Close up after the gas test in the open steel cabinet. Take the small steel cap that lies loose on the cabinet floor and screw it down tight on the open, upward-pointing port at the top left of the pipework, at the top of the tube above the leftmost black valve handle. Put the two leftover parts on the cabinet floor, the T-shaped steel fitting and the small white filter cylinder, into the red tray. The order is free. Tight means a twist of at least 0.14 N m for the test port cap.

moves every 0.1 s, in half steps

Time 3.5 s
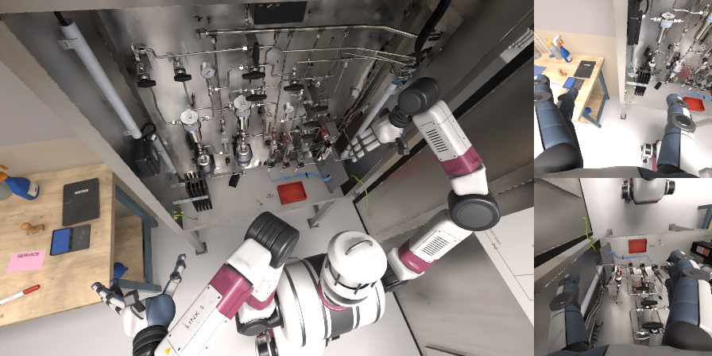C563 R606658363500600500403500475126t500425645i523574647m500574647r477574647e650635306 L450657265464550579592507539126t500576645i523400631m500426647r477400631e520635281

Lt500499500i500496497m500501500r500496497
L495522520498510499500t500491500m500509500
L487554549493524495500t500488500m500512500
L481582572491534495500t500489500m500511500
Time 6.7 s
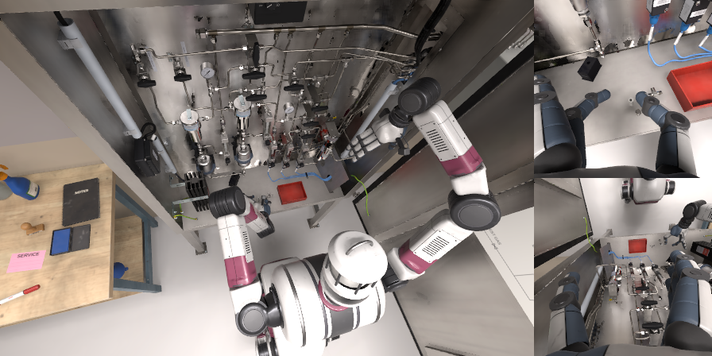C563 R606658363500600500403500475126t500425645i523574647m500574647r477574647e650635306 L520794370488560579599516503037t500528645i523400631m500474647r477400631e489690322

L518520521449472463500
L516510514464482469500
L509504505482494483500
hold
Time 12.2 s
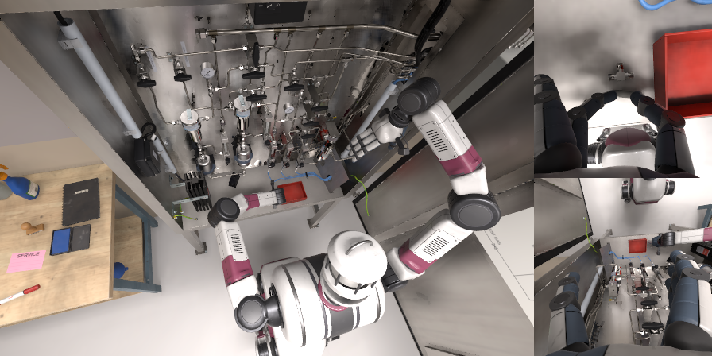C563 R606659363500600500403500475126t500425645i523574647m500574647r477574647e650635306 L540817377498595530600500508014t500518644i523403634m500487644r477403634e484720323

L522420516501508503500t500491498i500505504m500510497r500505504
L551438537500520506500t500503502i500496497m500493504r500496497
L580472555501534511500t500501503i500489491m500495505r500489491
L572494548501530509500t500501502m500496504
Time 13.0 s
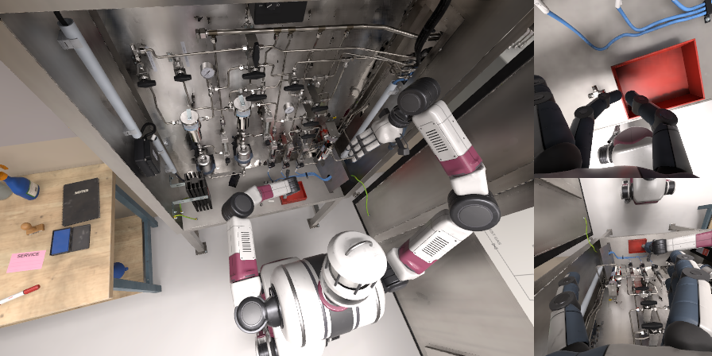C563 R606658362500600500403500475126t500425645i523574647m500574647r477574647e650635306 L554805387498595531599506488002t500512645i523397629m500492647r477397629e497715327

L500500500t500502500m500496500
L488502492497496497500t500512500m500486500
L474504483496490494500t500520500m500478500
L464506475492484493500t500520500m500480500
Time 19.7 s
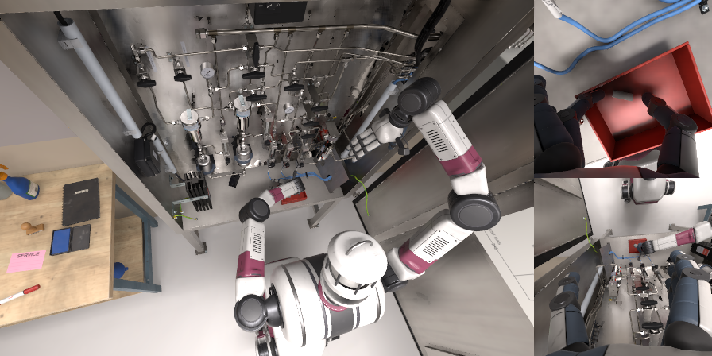C563 R606658363500600500403500475126t500425645i523574647m500574647r477574647e650635306 L564819395499594533596510474054t500538645i523398629m500466646r477398629e513728327

L500482500i500499500r500499500
L500456500
L487436494499494497500
L467434484498482495500
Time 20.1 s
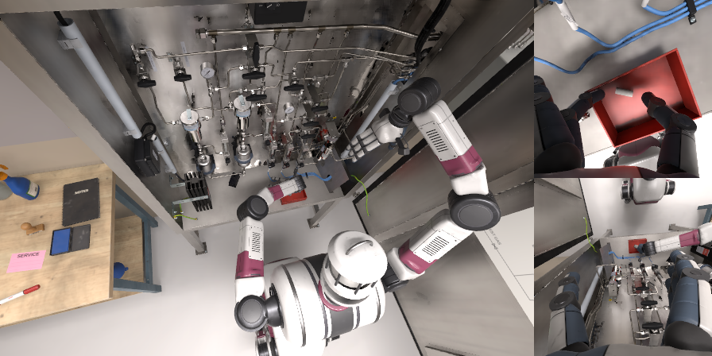C563 R606658363500600500403500475126t500425645i523574647m500574647r477574647e650635306 L563811394499594533597510476054t500537645i523397629m500466646r477397629e510722328

L444450472497470490500
L420476462496458486500e407472489
L409498456495450483500e401490481
L409512458493448483500
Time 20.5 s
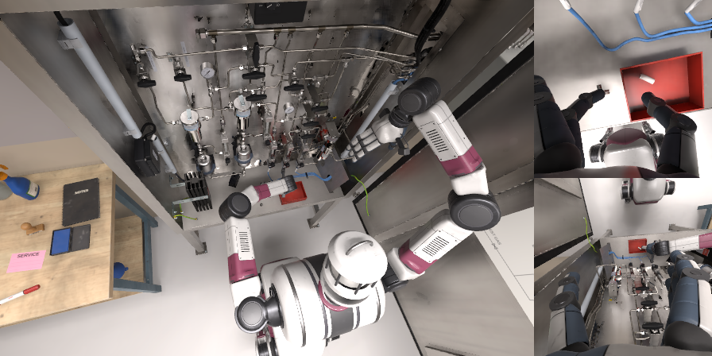C563 R606658363500600500403500475126t500425645i523574647m500574647r477574647e650635306 L548804387498595531600501503054t500537645i523397629m500466646r477397629e492715326

L428528469494458485500
L458548486496478492500
L483554500
L494548504
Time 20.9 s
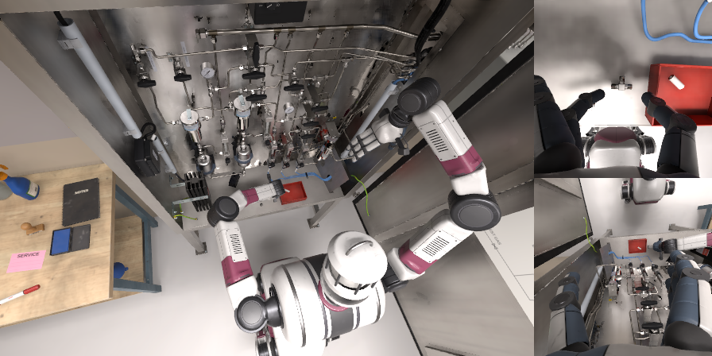C563 R606659363500600500403500475126t500425645i523574647m500574647r477574647e650635306 L538813383499596528597494523054t500537645i523397629m500466646r477397629e484719323

L499532504
hold
hold
hold
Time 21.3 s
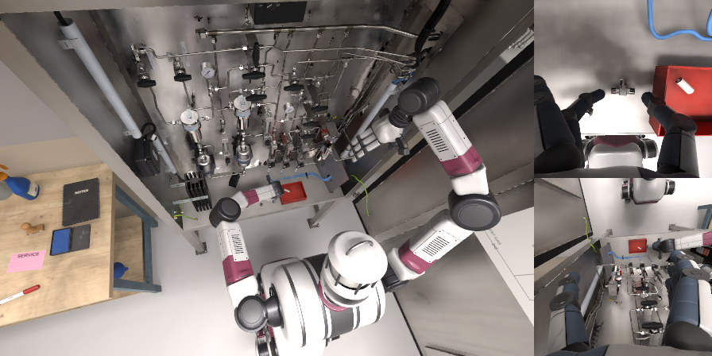C563 R606658363500600500403500475126t500425645i523574647m500574647r477574647e650635306 L538817384499596528597494522054t500537645i523397629m500466646r477397629e485722323

Le496510499
Le488530492
L500502500e484544486
Le484548484
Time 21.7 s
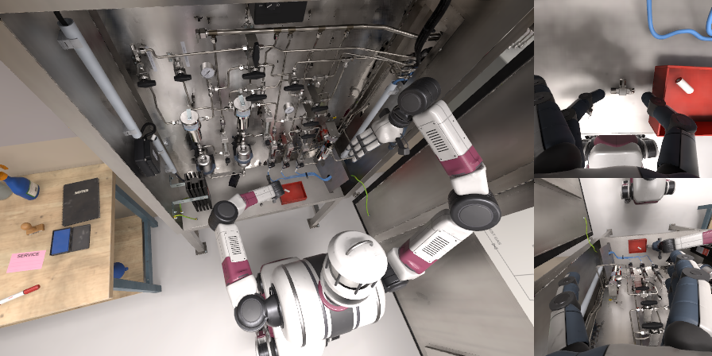C563 R606658363500600500403500475126t500425645i523574647m500574647r477574647e650635306 L538817384499596528597494522054t500537645i523397629m500466646r477397629e483727322

L500504500t500495500m500505500e490544486
L501512503e498532493
L501520504502500501500t500495500m500505500
L501522503t500495500m500505500
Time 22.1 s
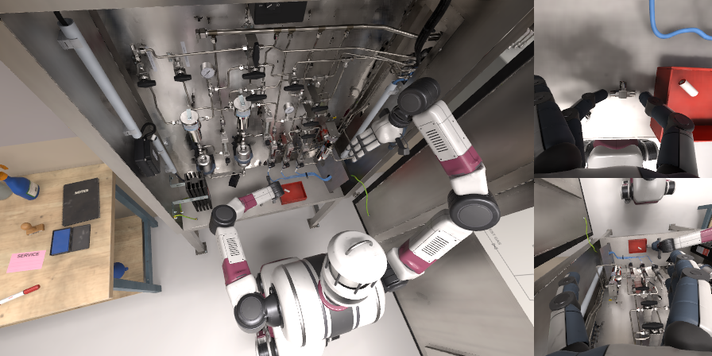C563 R606659363500600500403500475126t500425645i523574647m500574647r477574647e650635306 L538820384499596528597495522045t500533645i523397629m500470647r477397629e482734320

L500516500t500495500m500505500
L500508500t500495500m500505500
Lt500495500m500505500
Lt500495500m500505500
Lt500497499m500505499
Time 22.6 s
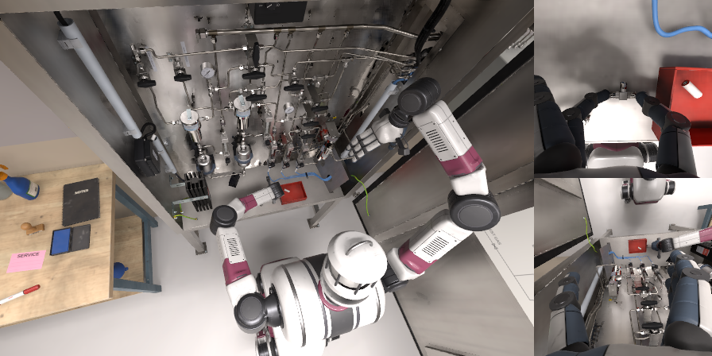C563 R606658363500600500403500475126t500425645i523574647m500574647r477574647e650635306 L538821384499596528597495522037t500528645i523397629m500474647r477397629e483735320

L502504501500500500500t500494498i500503502m500511497r500503502
L502502501t500490497i500506505m500517495r500507506
L502496501i500506505
L500488500i500506505r500506505
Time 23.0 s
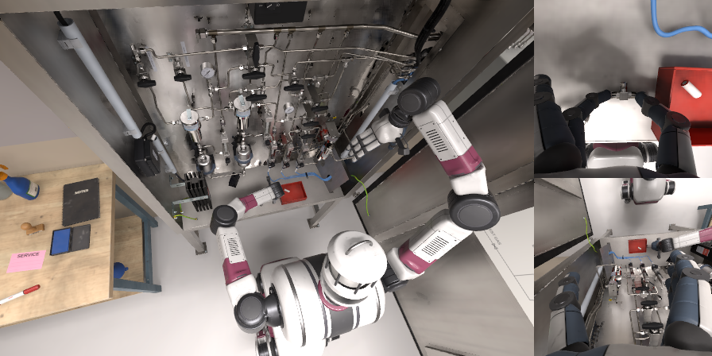C563 R606659363500600500403500475126t500425645i523574647m500574647r477574647e650635306 L538820385499596529597495522031t500526644i523403634m500477646r477403634e483735320

L500482500t500492498i500506505m500511497r500506505
L500478500t500496499i500507505m500504499r500507505
L500462500t500499500i500507505m500500501
L506448500499500502500i500503502r500502502
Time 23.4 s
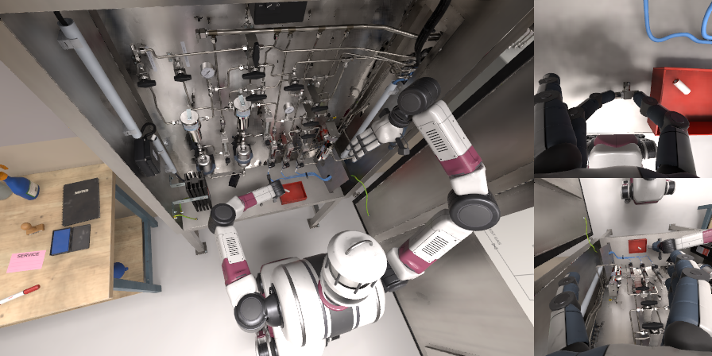C563 R606658363500600500403500475126t500425645i523574647m500574647r477574647e650635306 L538814385498596529597495522026t500524644i523410639m500481645r477410639e482731320

L525438500498502506500t500496500i500502501m500503500r500501501
L552440501496502511500i500500499m500505499
L584464502496504518500t500495500i500501500m500505499r500499499
L603490502496506524500t500495499i500503502m500506498
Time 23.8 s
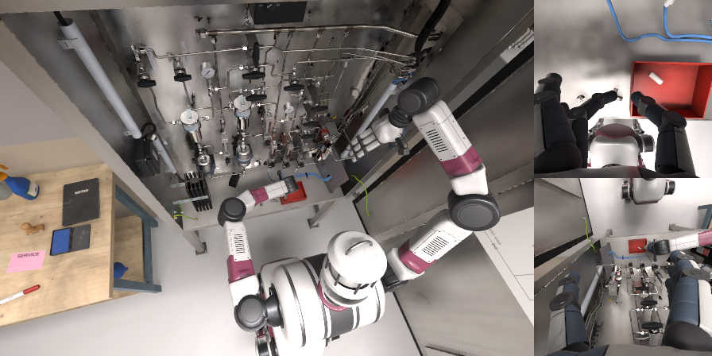C563 R606658363500600500403500475126t500425645i523574647m500574647r477574647e650635306 L551805385490596526598505520018t500520644i523412640m500485645r477410640e491725325

L606508501495506526500t500498501i500486489m500501502r500487490
L587514500497504522500t500497501m500501502
L547512499i500487490
Lt500496501m500504501
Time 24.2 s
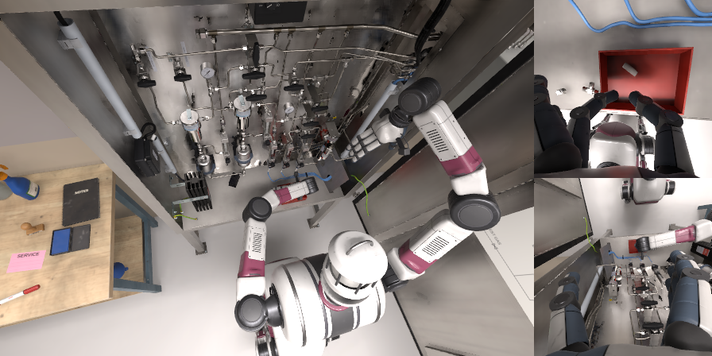C563 R606658363500600500403500475126t500425645i523574647m500574647r477574647e650635306 L565806385479595525597517517014t500518645i523398630m500486647r477400632e515726327

Lt500495500m500505500
L500500500500500500500t500495500m500505500
Lt500495500m500506500
Lt500495500m500505500
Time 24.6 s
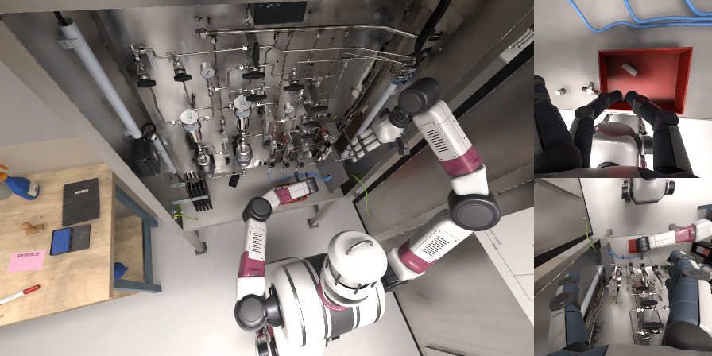C563 R606658363500600500403500475126t500425645i523574647m500574647r477574647e650635306 L565806385479595525597517517003t500512645i523397629m500492647r477399631e515726327

L496500499500504500500t500503500m500494500r500497498
L485500495499524496500t500513500m500484500
L475498491499546491500t500520500m500478500r500499499
L466498488499558491500r500499499
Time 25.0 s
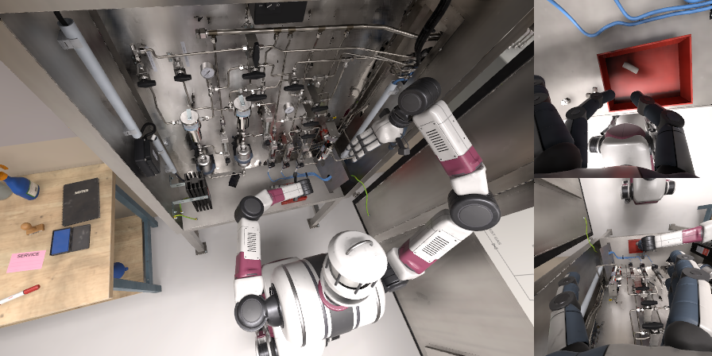C563 R606658363500600500403500475126t500425645i523574647m500574647r477574647e650635306 L562806383488595528599514496029t500524645i523397629m500477647r477397629e507725327

L467498486499560491500
L469498487499560491500
L470498490499560489500
L468498489499560489500
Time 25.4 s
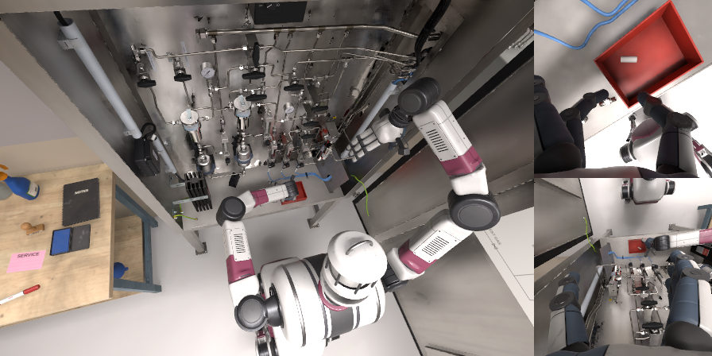C563 R606658363500600500403500475126t500425645i523574647m500574647r477574647e650635306 L555806381507595529588508454042t500531645i523397629m500471647r477397629e490723325

L468498489499560489500
L467498491499560491500e437508474
L469498491499560491500
L468500489497560490500
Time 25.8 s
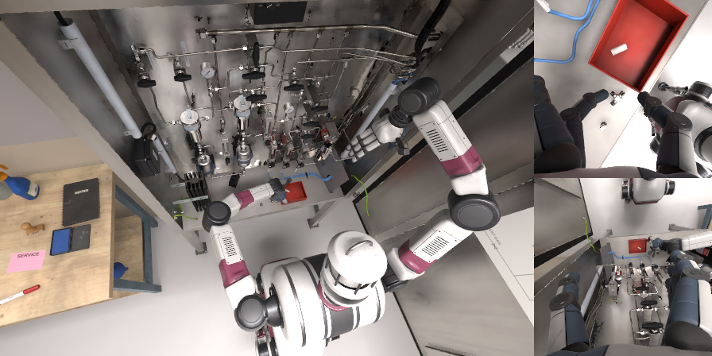C563 R606658363500600500403500475126t500425645i523574647m500574647r477574647e650635306 L549805379525594522561502421043t500531645i523397629m500471647r477397629e477724320

L470498490499560491500
L469498491499562491500
L471500492499560489500
L474514495499556491500
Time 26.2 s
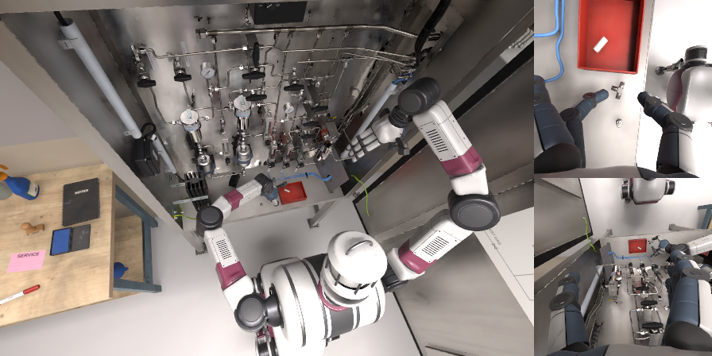C563 R606658363500600500403500475126t500425645i523574647m500574647r477574647e650635306 L543805376538592507522499403043t500531645i523397629m500471647r477397629e471727316

L480526502500548494500
L493540508499528496500
L502546513501510498500
L504544514
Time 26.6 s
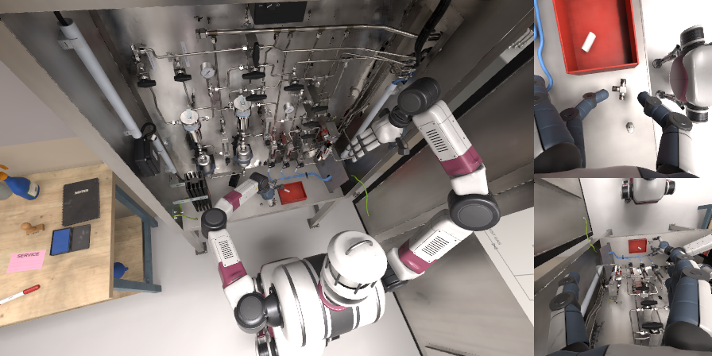C563 R606658363500600500403500475126t500425645i523574647m500574647r477574647e650635306 L542814378541591500505498400043t500531645i523397629m500471647r477397629e474734316

L505534510
L502518505
L501506503
hold
hold
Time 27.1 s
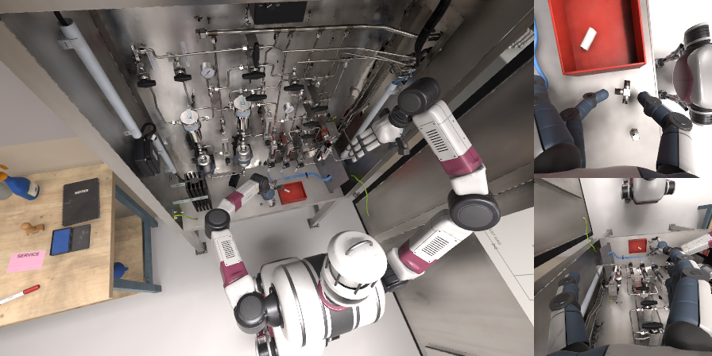C563 R606658363500600500403500475126t500425645i523574647m500574647r477574647e650635306 L542817379541591500505498400043t500531645i523397629m500471647r477397629e477737317

hold
L504510501t500495500m500506500
L508520503
L508524503t500495500
L504518501t500495500m500506500
